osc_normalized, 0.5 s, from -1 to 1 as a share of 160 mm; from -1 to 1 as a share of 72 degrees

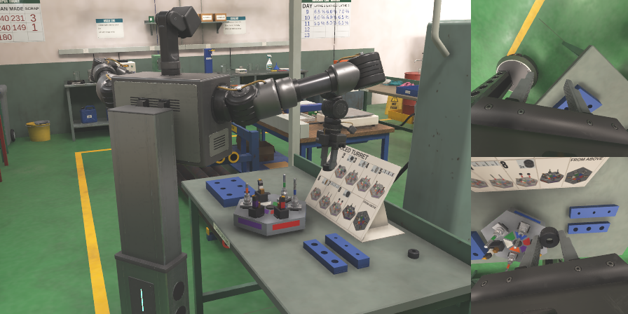R 407 -420 259, -11 5 -99, -50 -87 1, 34. L 469 400 232, 0 0 -100, 96 -27 0, 58. Base. Camera -1162 -922 751, 84 48 -27, 49 -87 -2

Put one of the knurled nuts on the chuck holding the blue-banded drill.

[0.039, 0.604, -0.082, 0.004, 0.004, 0.539, 0.55, 0.000, 0.000, 0.000, 0.000, 0.000, 0.000, -0.05, 0.000, 0.000, 0.000]
